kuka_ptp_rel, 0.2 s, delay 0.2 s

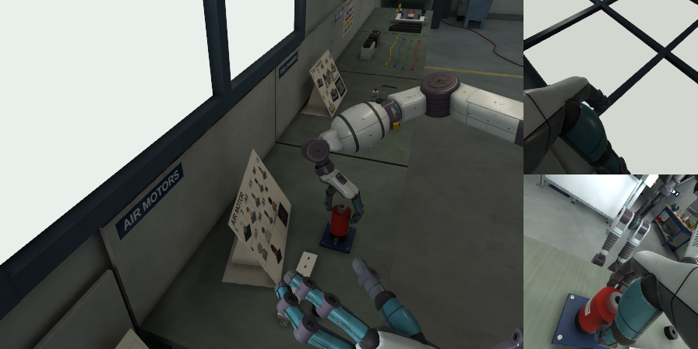R joints 107 39 -112 80 125 -92 -130, 656 -236 130, 1 2 -100, -96 26 -1, 73, tips 21 11 153, 34 105 155, 9 105 155. L joints 30 26 37 134 48 -49 70, 570 454 602, 79 -59 17, -50 -78 -39, 119, tips 21 14 152, 30 -130 154, 6 -130 154. Torso joints 532. Base. Camera 524 792 1003, 32 -75 -58, -93 -37 -2

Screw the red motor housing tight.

R: PTP_REL {A1 0.63, A2 -0.75, A3 -0.77, A4 0.86, A5 -2.34, A6 -1.16, A7 -5.02}
R: GRIP(54.2)
R: SET_thumb({thumb_x 0.0, thumb_y 3.3, thumb_z 0.0})
R: SET_index({index_x 0.0, index_y -3.3, index_z 0.0})
R: SET_middle({middle_x 0.0, middle_y -3.4, middle_z 0.0})
L: PTP_REL {A1 0.12, A2 0.04, A3 -0.03, A4 -0.01, A5 -0.04, A6 -0.03, A7 0.06}
